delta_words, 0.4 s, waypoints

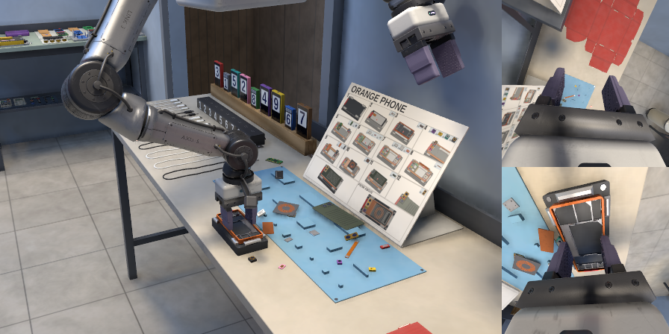R -28 603 1063, 0 100 0, -89 0 -45, 48. L 304 203 844, 37 83 -42, -76 1 -65, 63. Base. Camera 645, 0 41 91, 100 0 0

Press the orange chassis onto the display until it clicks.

R right 7 up 9 near 4 cw 1 L right 0 B500500500
